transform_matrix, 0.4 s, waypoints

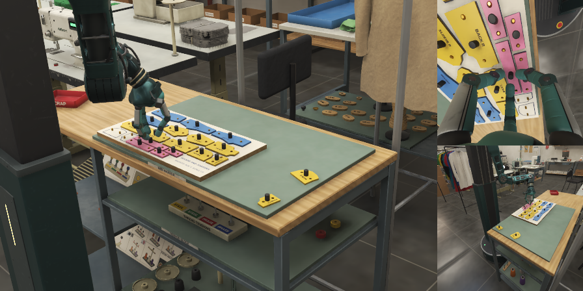R 328 229 65, 2 1 -100, -76 65 -1, 24, tips 0 -20 153, 17 10 152, -18 10 152. Base. Camera -480 -1097 725, 56 71 -42, 77 -64 -5
matrix: -0.648 -0.762 0.020 0.328 -0.762 0.648 0.011 0.229 -0.021 -0.008 -1.000 0.065; gripper: 0.024; thumb: 0.000 -0.020 0.153; index: 0.017 0.010 0.152; middle: -0.018 0.010 0.152
base: 0.000 0.000 0.000

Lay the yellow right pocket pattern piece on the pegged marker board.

matrix: -0.743 -0.667 -0.059 0.338 -0.668 0.744 0.002 0.068 0.042 0.041 -0.998 0.073; index: 0.018 0.010 0.152; middle: -0.018 0.011 0.152
